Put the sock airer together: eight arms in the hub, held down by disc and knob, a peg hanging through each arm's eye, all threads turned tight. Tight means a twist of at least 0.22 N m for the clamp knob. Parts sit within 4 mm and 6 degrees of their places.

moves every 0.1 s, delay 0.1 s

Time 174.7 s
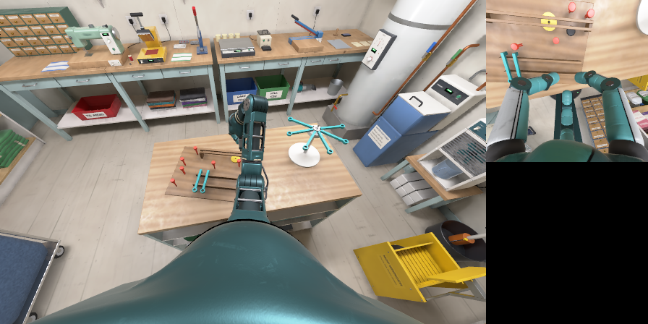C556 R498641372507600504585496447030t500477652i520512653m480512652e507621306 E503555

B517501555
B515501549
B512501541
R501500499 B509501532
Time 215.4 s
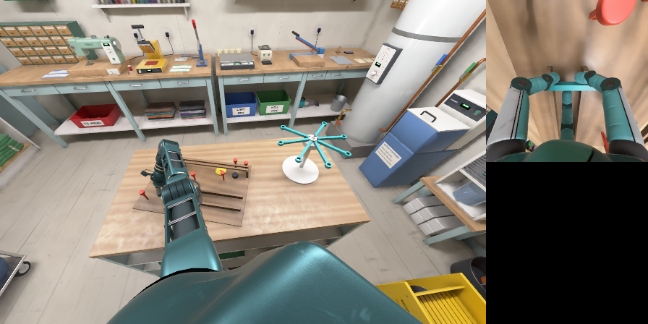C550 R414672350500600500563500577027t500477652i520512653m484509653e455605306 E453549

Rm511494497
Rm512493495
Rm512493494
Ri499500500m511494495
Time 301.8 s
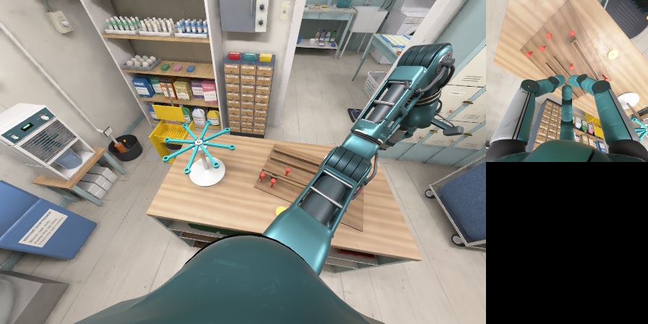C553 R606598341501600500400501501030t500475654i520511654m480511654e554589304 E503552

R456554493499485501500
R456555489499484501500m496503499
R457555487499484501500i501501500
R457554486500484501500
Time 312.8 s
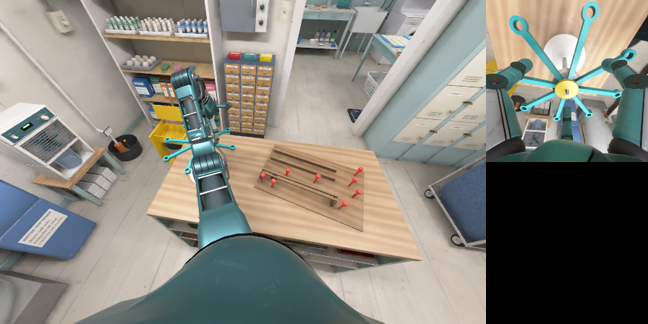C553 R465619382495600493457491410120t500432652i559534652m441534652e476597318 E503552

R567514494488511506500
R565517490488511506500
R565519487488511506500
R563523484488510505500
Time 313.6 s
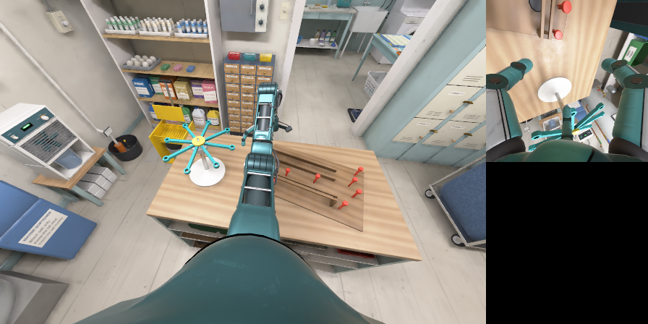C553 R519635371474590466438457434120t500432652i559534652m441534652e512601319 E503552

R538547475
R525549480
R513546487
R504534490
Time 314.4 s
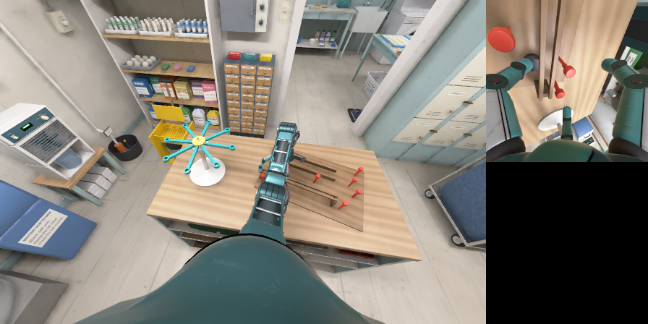C553 R536665357473590464437456436120t500432652i559534652m441534652e520620305 E503552

R500501500
hold
R500500500
hold
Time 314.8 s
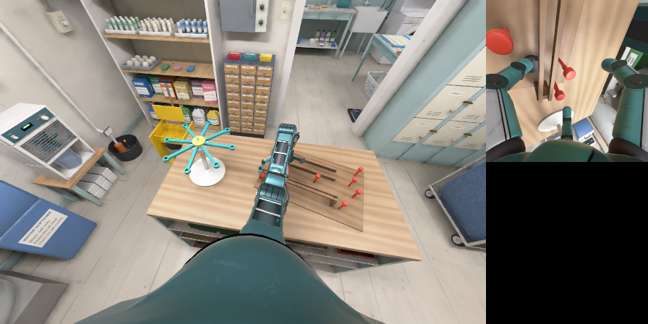C553 R536665357473590464437456436120t500432652i559534652m441534652e520620305 E503552

hold
R500503498500500502500
R500507495500500504500
R500511492
R499513491
R497515490
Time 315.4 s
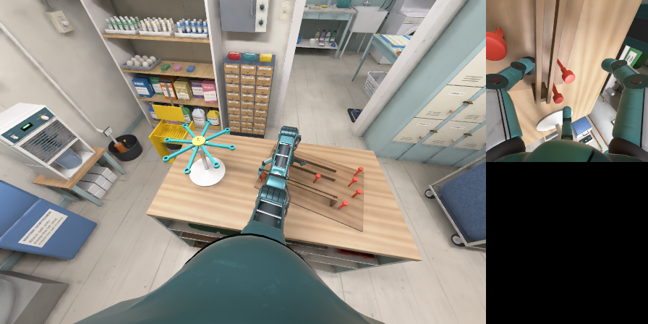C553 R536669354470589464438454436120t500432652i559534652m441534652e520623302 E503552

R497515491
R495513495
R494509501
R492505508
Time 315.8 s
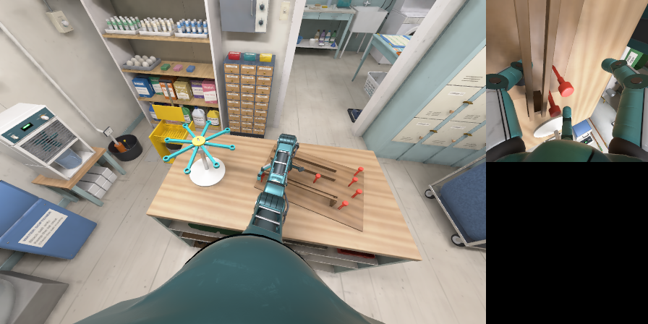C553 R534675352470589464438454436120t500432652i559534652m441534652e519626300 E503552

R491502513500500501500
R489500515
R489500515
R490500515
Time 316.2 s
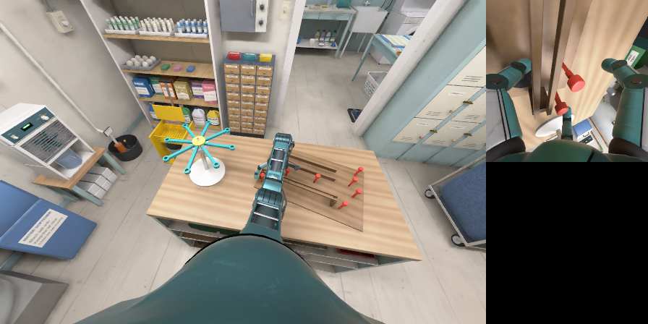C553 R530676357469588464439453436120t500432652i559534652m441534652e518622304 E503552

R490499515
R489499515
R490500515
R492500512
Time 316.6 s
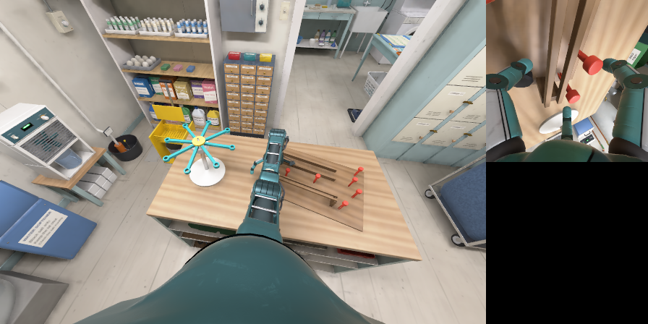C553 R526675363469588464439453436120t500432652i559534652m441534652e516616309 E503552

R495500508
R499498503
R502494502
R504487505
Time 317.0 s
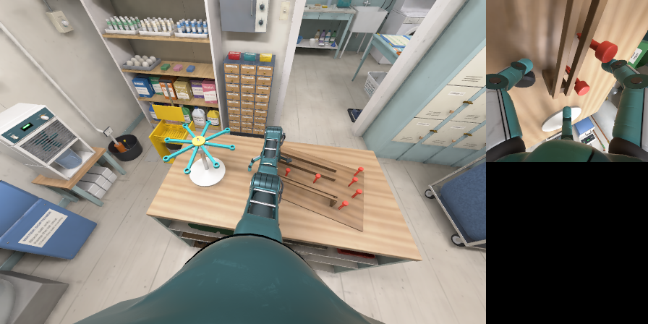C553 R524675366469588464439453436120t500432652i559534652m441534652e516614311 E503552

R504483510
R503485509
R502490506
R501495503
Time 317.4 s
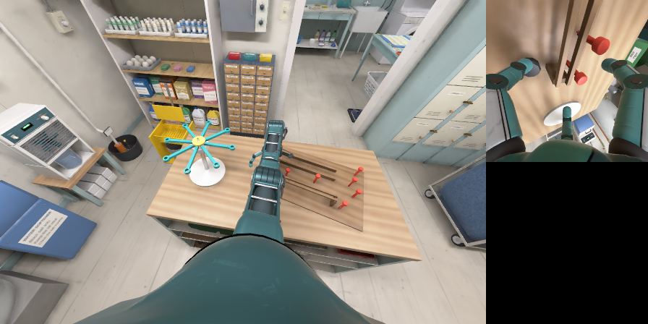C553 R525669369469588464439453436120t500432652i559534652m441534652e517608315 E503552

hold
hold
hold
hold
R501497502t500505500i495497500m505497500
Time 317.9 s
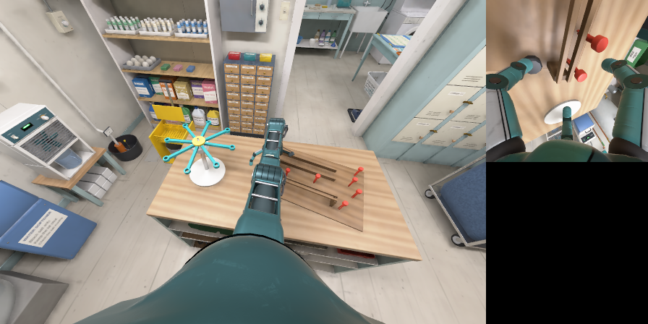C553 R526668370469588464439453436120t500432652i559534652m441534652e517607315 E503552

R501493504t500511500i490494500m510494500
R502487507t500511500i489494500m510494500
R502481510500501500500t500508500i489494500m510494500
R498470516502509501500t500504500i489494500m510494500
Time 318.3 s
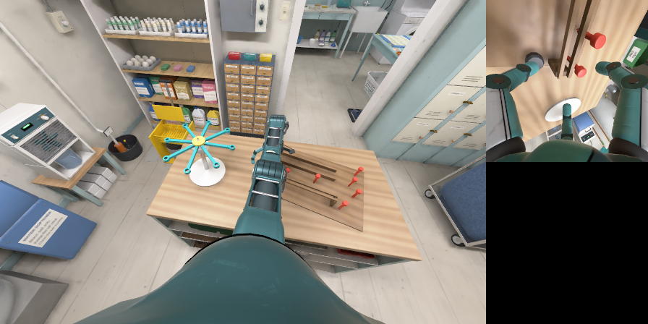C553 R526663373469588465439453437096t500443653i548528652m451528652e518602318 E503552

R492461520505519503500t500504500i490494500m510494500
R486461527509530505500t500505500i490494500m510494500
R484467532510539508500t500507500i490494500m510494500
R486473536511543510500t500510500i490494500m510494500
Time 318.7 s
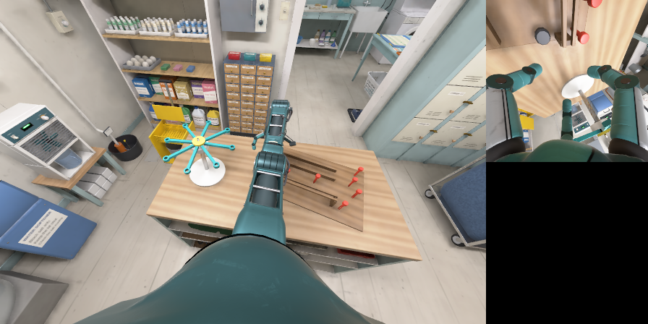C553 R521648385453588491420454461074t500449653i537521652m463521652e518598320 E503552

R491476537511544510500t500512500i496497500m509495500
R496478537511544511500t500512500i496497500m504497500
R501479536511544512500i499500500m501500500
R508480534511544513500t500506498i488493497m510494497
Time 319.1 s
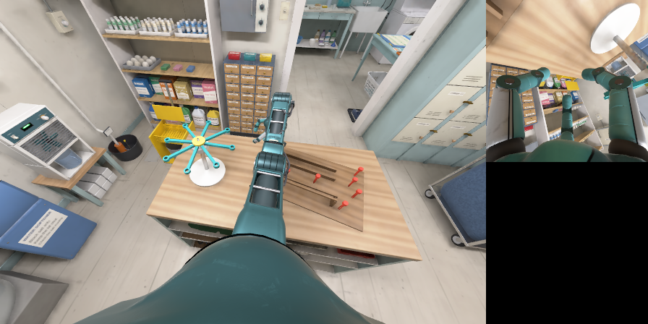C553 R518637402449577538418443507055t500463653i530518652m470517652e518599319 E503552

R513480531511544513500t500502500i498499500m501499500
R518480528511544514500t500504499i496498499m504498499
R521482524511543515500t500514497i487493495m513492495
R525484518510543516500t500499500i501501500m499501500
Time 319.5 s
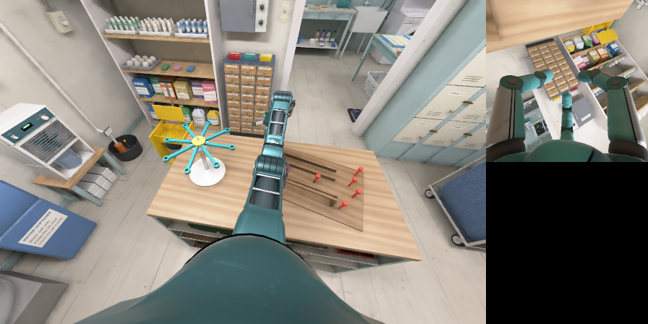C553 R525630414468562572443427538045t500467652i525515651m475515651e518601318 E503552

R528486513510543517500t500498502i505503502m495503502
R530488508510543517500t500494502
R531491503510542517500
R531494497510542518500
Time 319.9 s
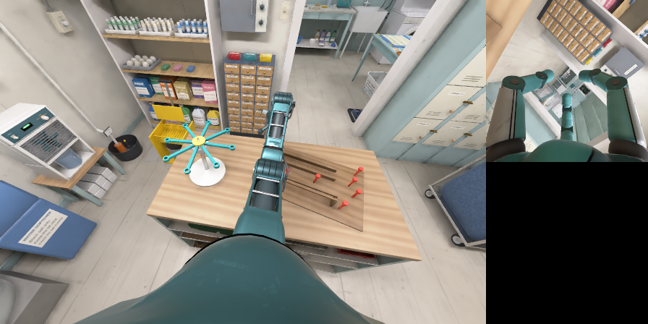C553 R540623419512546588498411546048t500467652i528516653m473516653e518604317 E503552

R530497491510542520500
R527501486509542520500
R524506482509541521500
R520510479509541522500
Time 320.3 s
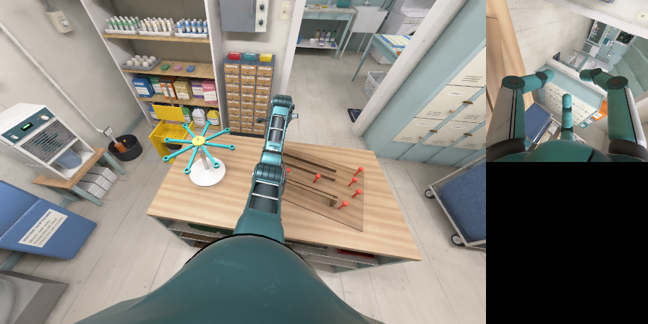C553 R551623415546544577541412525048t500467652i528516653m472516653e517607315 E503552

R517513476508540522500
R512517474508540523500
R507520472508540523500
R500523472508539524500
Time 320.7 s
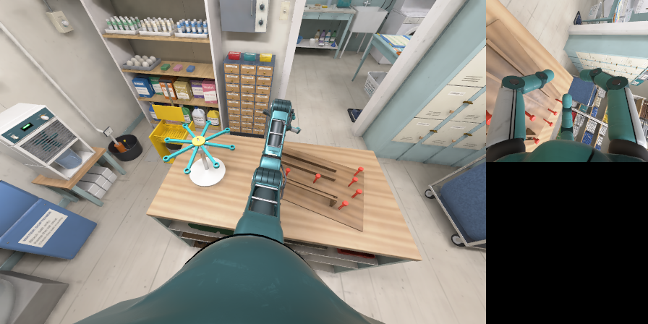C553 R558631402569558544571435474048t500467652i528516653m472516653e517611313 E503552

R494525473508539525500
R488527474507539526500
R483529476507538527500
R478530479507537527500
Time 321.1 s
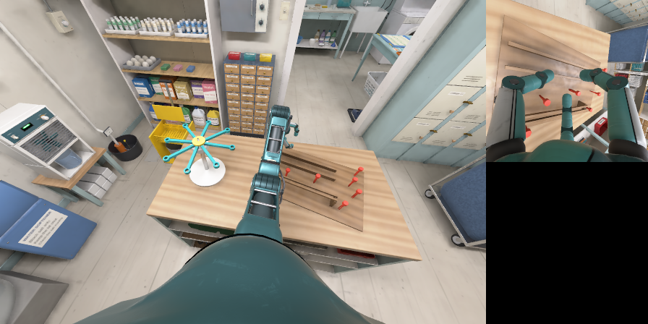C553 R554643390559580514562467429048t500467652i528516653m472516653e516615310 E503552

R474532482507537527500
R469533486506537528500
R467534490506536529500
R468537493506532526500
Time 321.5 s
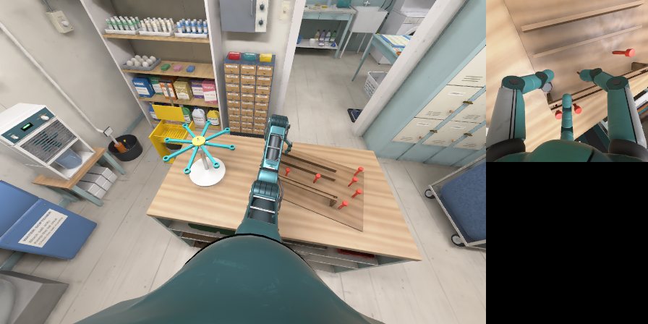C553 R540657383524597499524493403048t500467652i528516653m472516653e515621306 E503552

R472540495505527523500
R480536496503517515500
R490528496501509507500
R496518498
